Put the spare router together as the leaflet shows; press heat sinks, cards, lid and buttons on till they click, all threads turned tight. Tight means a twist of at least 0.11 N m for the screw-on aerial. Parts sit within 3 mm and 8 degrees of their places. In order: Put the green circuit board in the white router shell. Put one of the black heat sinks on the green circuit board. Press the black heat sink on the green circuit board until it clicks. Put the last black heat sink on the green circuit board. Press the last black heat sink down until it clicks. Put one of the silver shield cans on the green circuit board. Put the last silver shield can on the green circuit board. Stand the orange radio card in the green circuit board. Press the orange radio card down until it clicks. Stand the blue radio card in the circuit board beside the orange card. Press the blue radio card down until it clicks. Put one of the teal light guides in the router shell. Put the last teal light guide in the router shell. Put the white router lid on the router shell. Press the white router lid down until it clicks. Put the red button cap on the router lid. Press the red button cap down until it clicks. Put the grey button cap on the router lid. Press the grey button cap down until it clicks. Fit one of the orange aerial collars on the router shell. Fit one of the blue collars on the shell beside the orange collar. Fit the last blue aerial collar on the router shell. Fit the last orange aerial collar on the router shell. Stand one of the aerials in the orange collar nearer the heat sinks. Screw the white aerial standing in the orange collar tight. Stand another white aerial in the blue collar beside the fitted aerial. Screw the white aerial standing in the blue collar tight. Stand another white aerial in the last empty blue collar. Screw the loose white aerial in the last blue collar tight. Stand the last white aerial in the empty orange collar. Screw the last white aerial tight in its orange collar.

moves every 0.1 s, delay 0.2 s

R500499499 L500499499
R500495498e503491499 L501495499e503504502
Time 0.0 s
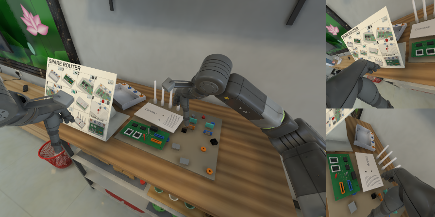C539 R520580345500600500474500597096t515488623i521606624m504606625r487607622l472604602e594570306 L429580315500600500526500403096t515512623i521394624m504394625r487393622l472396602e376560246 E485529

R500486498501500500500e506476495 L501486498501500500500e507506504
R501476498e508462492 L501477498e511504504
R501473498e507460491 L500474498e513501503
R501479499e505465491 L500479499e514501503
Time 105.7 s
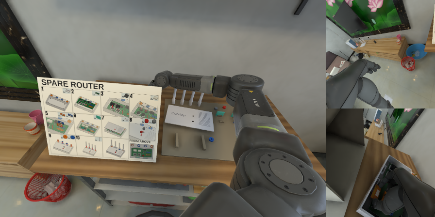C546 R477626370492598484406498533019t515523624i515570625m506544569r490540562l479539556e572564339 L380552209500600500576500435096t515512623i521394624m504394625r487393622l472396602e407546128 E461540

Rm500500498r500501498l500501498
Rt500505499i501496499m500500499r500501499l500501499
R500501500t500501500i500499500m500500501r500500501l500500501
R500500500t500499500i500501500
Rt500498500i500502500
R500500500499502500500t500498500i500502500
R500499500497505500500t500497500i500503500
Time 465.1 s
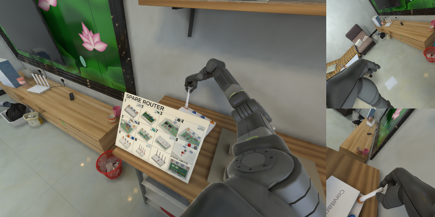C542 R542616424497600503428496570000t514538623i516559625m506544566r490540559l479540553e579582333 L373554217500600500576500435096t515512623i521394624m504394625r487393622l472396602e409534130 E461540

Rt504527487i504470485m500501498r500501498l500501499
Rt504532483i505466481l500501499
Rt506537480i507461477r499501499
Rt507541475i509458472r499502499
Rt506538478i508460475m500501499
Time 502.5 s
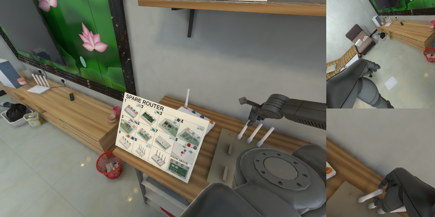C542 R612624366502600503548496588013t515527624i515566626m506543574r490540566l479539560e621543275 L373554217500600500576500435096t515512623i521394624m504394625r487393622l472396602e408535130 E461540

hold
hold
R499499501
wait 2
Rt500505500i501494500
hold
Rt500505500i501493500
Rt500504500i500494500
Rt500504500i500494500
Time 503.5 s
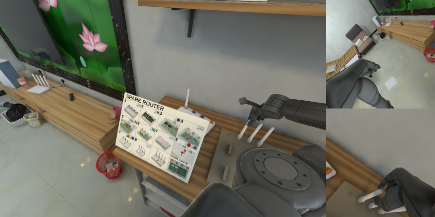C542 R612624366502600503548496588005t515532624i516560626m506543574r490540566l479539560e621543275 L373554217500600500576500435096t515512623i521394624m504394625r487393622l472396602e408535130 E461540

Rt500504500i501493500
Rt500503499i501495498l500500499
Rt500507497i501492496m500500498r500500498l500500498
Rt501512496i502489495m500500497r500500497l500500497
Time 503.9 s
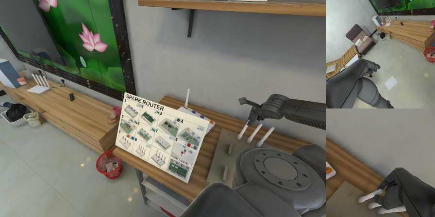C542 R612623366502600503548496588002t515533625i516556627m506543574r490540566l479539560e621543275 L373554217500600500576500435096t515512623i521394624m504394625r487393622l472396602e408535131 E461540

R499499501m500500497r500500497l501500497
Rm500500497r500500497
Rm500500497r500500497l501501498
Ri501489496m500500497r500500497l500500498
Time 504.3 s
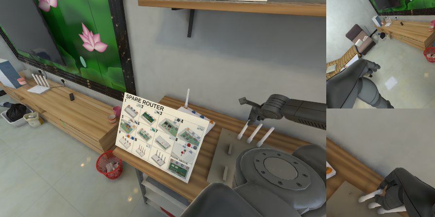C542 R612624366502600503548496588000t515534624i517556625m506543571r490540563l479539557e621543275 L373554217500600500576500435096t515512623i521394624m504394625r487393622l472396602e408535130 E461540

Rm500500497r500500497l500500498
Rm500500497l500500498
R499498500m500500497r500501497l500501498
R499494500
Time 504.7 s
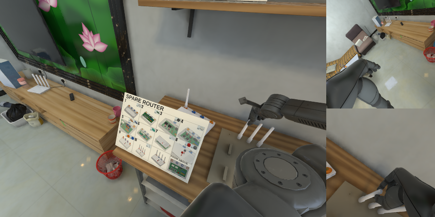C542 R612624366502600503548496588001t515534624i516556625m507544567r490540559l479540554e621543275 L373554217500600500576500435096t515512623i521394624m504394625r487393622l472396602e408535130 E461540

R499489500m500500497l500501498
R499483501
R497479502500499500500t502511496m500501498r499501499
R490474508500496500500
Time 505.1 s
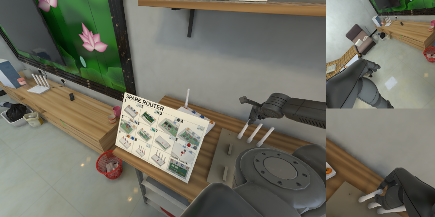C542 R612620366502600503548496588001t515534624i516556625m507544564r490541557l478541552e621542274 L373554217500600500576500435096t515512623i521394624m504394625r487393622l472396602e408535130 E461540

R479472517500492500500e499497506
R465480529500488500500t502511497r500502499l500501499
R455491538500484500500
R449498543499482500500
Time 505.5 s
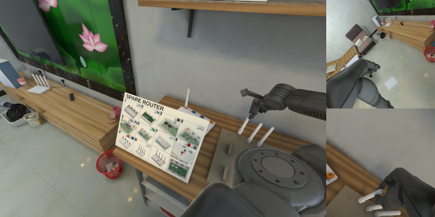C542 R605611372502600504540496592001t515534624i516556625m507545563r490542556l478542551e621541277 L373554217500600500576500435096t515512623i521394624m504394625r487393622l472396602e408535131 E461540

R448499544499481500500
R448499544500481500500
R448499544500481500500
R448498543500481500500
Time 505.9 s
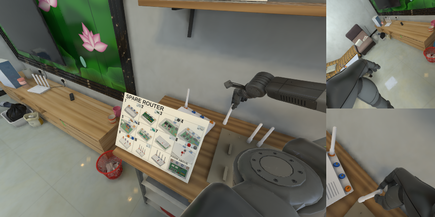C542 R585610388501600503515497599001t515534624i516556625m507545563r490543556l478542551e617544295 L373554217500600500576500435096t515512623i521394624m504394625r487393622l472396602e408535130 E461540

R448498544500481500500
R448499544501481500500
R450500541501482500500
R460503532501486500500
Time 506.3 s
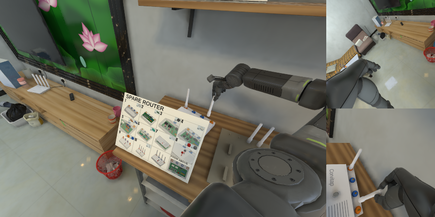C542 R568610403501600502493498600001t515534624i516556625m507545563r490543556l478542551e608551313 L373554217500600500576500435096t515512623i521394624m504394625r487393622l472396602e409535130 E461540

R474506521500491500500
R488505510
hold
R499499501501500500500
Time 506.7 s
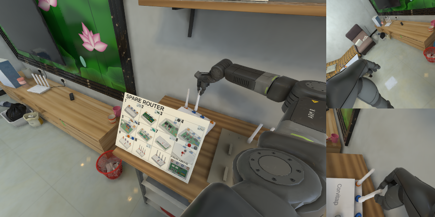C542 R554612414500600502475498597001t515534624i516556625m507545563r490543556l478542551e600556323 L373554217500600500576500435096t515512623i521394624m504394625r487393622l472396602e409535130 E461540

hold
hold
hold
hold
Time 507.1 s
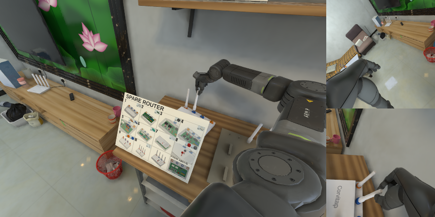C542 R553612415500600503475497597001t515534624i516556625m507545563r490543556l478542551e600556323 L373554217500600500576500435096t515512623i521394624m504394625r487393622l472396602e409535130 E461540

R500500501
R500501501
hold
R499502500
hold
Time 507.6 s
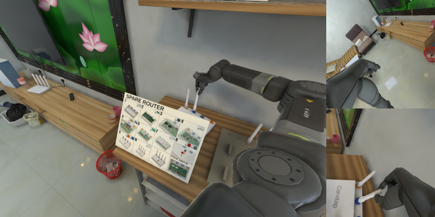C542 R554612415500600503475497597001t515534624i516556625m507545563r490543556l478542551e600556323 L373554217500600500576500435096t515512623i521394624m504394625r487393622l472396602e409535130 E461540

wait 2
R498500500
hold
R498501500
R499501500
R499502500
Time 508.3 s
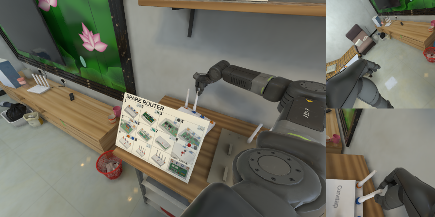C542 R554613415500600503475497597001t515534624i516556625m507545563r490543556l478542551e600556323 L373554217500600500576500435096t515512623i521394624m504394625r487393622l472396602e409535130 E461540

R499502500
hold
hold
hold
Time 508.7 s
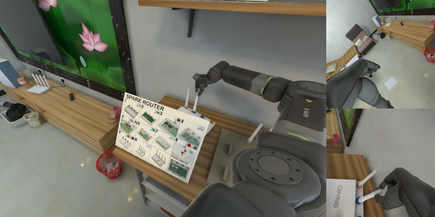C542 R554614414500600503475497597001t515534624i516556625m507545563r490543556l478542551e600556323 L373554217500600500576500435096t515512623i521394624m504394625r487393622l472396602e409535130 E461540

R499500501500504500500
R499501501500508500500
R499502500500511500500
R499502500500512500500
R498502500500513500500
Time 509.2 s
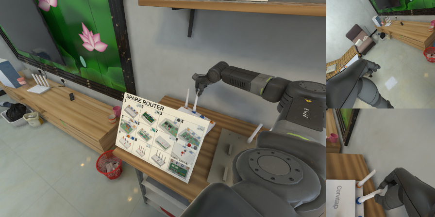C542 R554615415500600503484497599001t515534624i516556625m507545563r490543556l478542551e599557323 L373554217500600500576500435096t515512623i521394624m504394625r487393622l472396602e409535130 E461540

R498501501500512500500
R498500500500508500500
R499500500
hold
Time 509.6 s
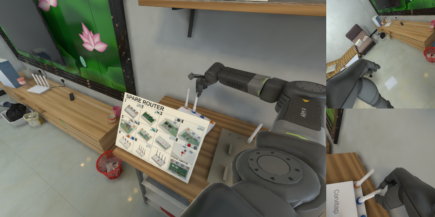C542 R553615415500600503499497600001t515534624i516556625m507545563r490543556l478542551e598557324 L373554217500600500576500435096t515512623i521394624m504394625r487393622l472396602e409535130 E461540

hold
hold
hold
hold
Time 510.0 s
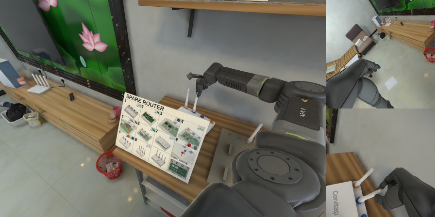C542 R554616414500600503500497600001t515534624i516556625m507545563r490543556l478542551e598557324 L373554217500600500576500435096t515512623i521394624m504394625r487393622l472396602e409535130 E461540

hold
hold
hold
Rt501512496
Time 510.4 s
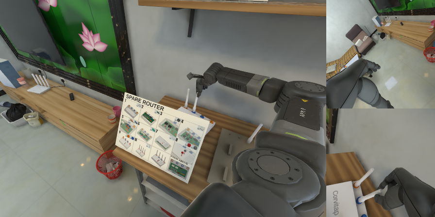C542 R554616414500600503499497600001t515534624i516556625m507545563r490543556l478542551e598557324 L373554217500600500576500435096t515512623i521394624m504394625r487393622l472396602e409535130 E461540

Rt500501499i500499499m500500502r500500501l500500501
Rt500495500i500505500m500500503r500499502l500499502
Rt498496500i503504500r500499503
Rt494498500i507501500m500500502l501499502
Rt490503500i509497500m500500502r500500502
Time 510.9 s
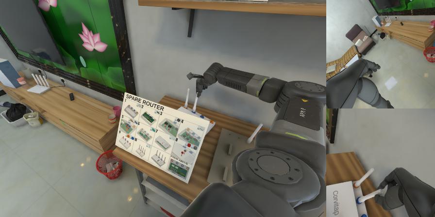C542 R554615414500600503499497600006t515531624i517560625m507545566r490542558l478541552e598557324 L373554217500600500576500435096t515512623i521394624m504394625r487393622l472396602e409535130 E461540

Rt490505500i508495500l501500501
Rt496507500i504494500m500500502r500500501l500500501
Rt503509499i498492498r500500501l500500501
Rt509511498i495488496
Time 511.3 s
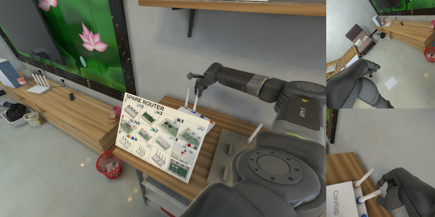C542 R554615414500600503499497600000t504535624i527555626m507545568r490542559l478541554e598557324 L373554217500600500576500435096t515512623i521394624m504394625r487393622l472396602e409535130 E461540

Rt509511498i494488496r500500501
Rt510506499i496491497m500500501l500500501
hold
Ri497491496
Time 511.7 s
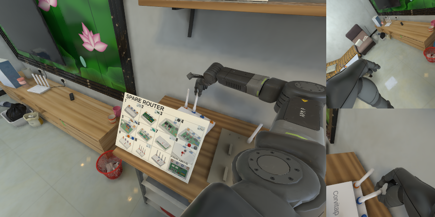C542 R553615414500600503499497600000t507539624i523553626m507545569r490542561l478541555e598557324 L373554217500600500576500435096t515512623i521394624m504394625r487393622l472396602e409535130 E461540

Rt510507498
hold
Rt510509497i497490496r500500501
hold
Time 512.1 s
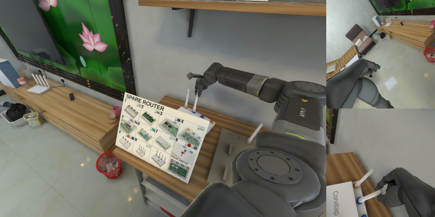C542 R554615415500600503499497600000t509537624i522555626m507545569r490542561l478541555e598557324 L373554217500600500576500435096t515512623i521394624m504394625r487393622l472396602e409535130 E461540

hold
hold
Rt501497500i500502499
Rt500495500i501504500
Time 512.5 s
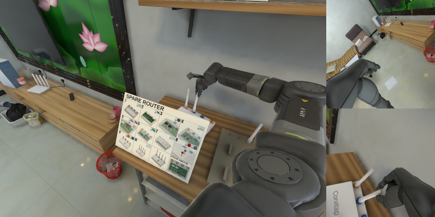C542 R554615415500600503499497600000t511536624i519556626m507545569r490542562l478541555e598557324 L373554217500600500576500435096t515512623i521394624m504394625r487393622l472396602e409535130 E461540

Rt499495500
Rt496498500i503501500
Rt494502500i506498500
Rt493504500i507496500
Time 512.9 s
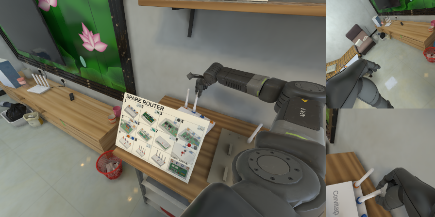C542 R554615414500600503499497600006t510531624i521559626m507545569r490542562l478541555e598557324 L373554217500600500576500435096t515512623i521394624m504394625r487393622l472396602e409535130 E461540

Rt496505499i504495499
Rt501507499i499493498
Rt507510499i495490497
Rt510512498i494488496
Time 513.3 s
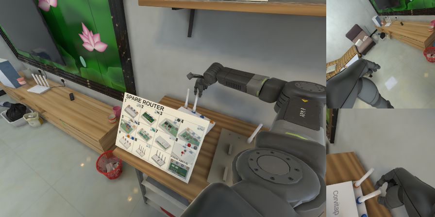C542 R554615414500600503499497600000t504536624i527554625m507545569r490542562l478541555e598557324 L373554217500600500576500435096t515512623i521394624m504394625r487393622l472396602e409535130 E461540

Rt510506499i495491497
Ri497492497
hold
hold
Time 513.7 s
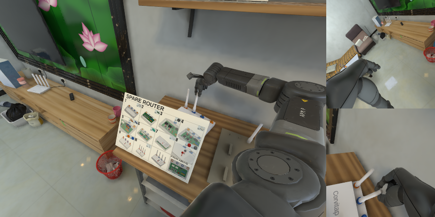C542 R553615414500600503499497600000t507539624i523554626m507545569r490542562l478541555e598557324 L373554217500600500576500435096t515512623i521394624m504394625r487393622l472396602e409535130 E461540

hold
hold
Ri497491497
Rt509507498
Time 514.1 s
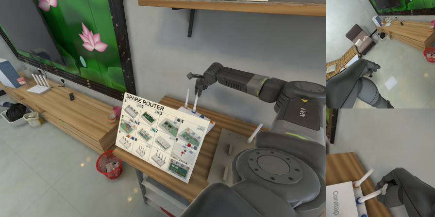C542 R554615415500600503499497600000t508538624i523554626m507545569r490542562l478541555e598557324 L373554217500600500576500435096t515512623i521394624m504394625r487393622l472396602e409535130 E461540

hold
Rt505509498i499489496
Rt500504499i501495497
Rt495498500i503501499
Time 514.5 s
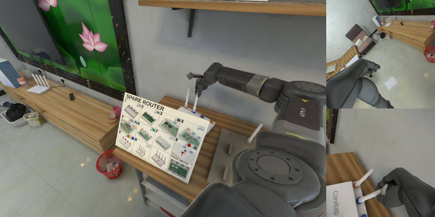C542 R554615415500600503499497600000t510537624i522555626m507545569r490542562l478541555e598557324 L373554217500600500576500435096t515512623i521394624m504394625r487393622l472396602e409535130 E461540

Rt495497500i502502499
Rt499495500i500503500
Rt504495500i495504500
Rt508495500i492504500
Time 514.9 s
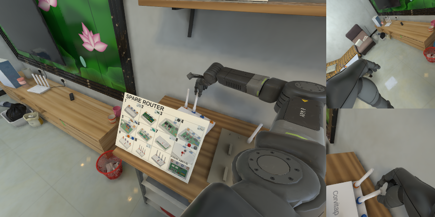C542 R554615414500600503499497600000t506535624i525556625m507545569r490542562l478541555e598557324 L373554217500600500576500435096t515512623i521394624m504394625r487393622l472396602e409535130 E461540

Rt501500500i499500500
Rt499501500i501500500m500500501r500499501l500499501
Rt502501500i497502500m500499504r500500502l501498503
Rt505500500i494503500m500499505r500500502l500499502
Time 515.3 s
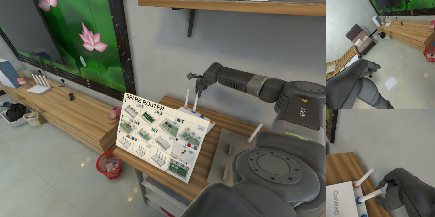C542 R554615414500600503499497600006t510531624i520560626m507545569r490542562l478541555e598557324 L373554217500600500576500435096t515512623i521394624m504394625r487393622l472396602e409535130 E461540

Rt505505500i496497500r500499504l501499503
Ri499495500r500498503
Rt501505500i500494500
Rt501500500i500495500
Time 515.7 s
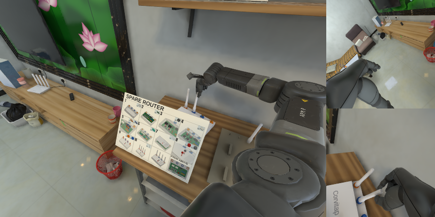C542 R554615414500600503499497600003t514534624i516560626m507543574r490541565l479539559e598557324 L373554217500600500576500435096t515512623i521394624m504394625r487393622l472396602e409535130 E461540

Rt501505498i501495498m500500499r500500499
Rt502510497i502491496m500500497r500500497l500501498
Rt502514496i502489495l501500497
Rt501513496m500500497r500500497l501500497
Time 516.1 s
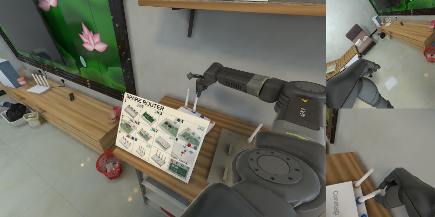C542 R554615414500600503499497600001t515534624i516557626m507544573r490540565l479539559e598557324 L373554217500600500576500435096t515512623i521394624m504394625r487393622l472396602e409535130 E461540

Rm500500497r500500497l501500497
Rm500500497r500500497
Rm500500497r500500497l500500498
Rm500500497r500500497l500500498
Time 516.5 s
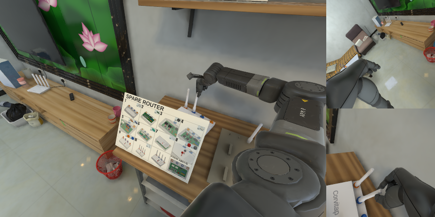C542 R554616414500600503499497600000t514535624i516557625m507544569r490540561l479539555e598557324 L373554217500600500576500435096t515512623i521394624m504394625r487393622l472396602e409535130 E461540

hold
Rm500500497r500501498l500501498
hold
Rm500500497r499501498
hold
Rm500501498r500501499l500501499
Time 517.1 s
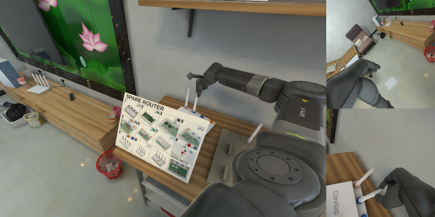C542 R554615414500600503499497600000t514535624i516557625m507544563r490541557l479541552e598557324 L373554217500600500576500435096t515512623i521394624m504394625r487393622l472396602e409535130 E461540

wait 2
Rt502510497i502490497m500500501r500500501l500500501
Rt500499499i501501499m500499502r500499502l500499502
Rt499495500i500505500m500499503
Rt496496500i503504500m500500503r500499502l501499502
Rt493500500i507501500r500500502
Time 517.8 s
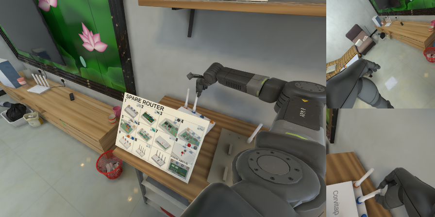C542 R554615414500600503499497600005t514532624i517560625m507544565r491541559l478540553e598557324 L373554217500600500576500435096t515512623i521394624m504394625r487393622l472396602e409535130 E461540

Rt490504500i509496500m500500502r500500502l501500502
Rt492506500i508494500r500500502
Rt497507500i502493500m500500502
Rt505509499i497491498r500500501l500500501
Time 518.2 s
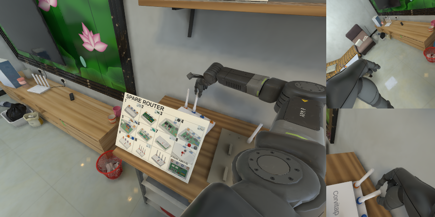C542 R554615414500600503499497600001t504535624i526558625m507544568r491540561l479540555e598557324 L373554217500600500576500435096t515512623i521394624m504394625r487393622l472396602e409535130 E461540

Rt510511498i494488496
Rt511507499i495492497r500500501
Rm500500501l500500501
Rt510506499
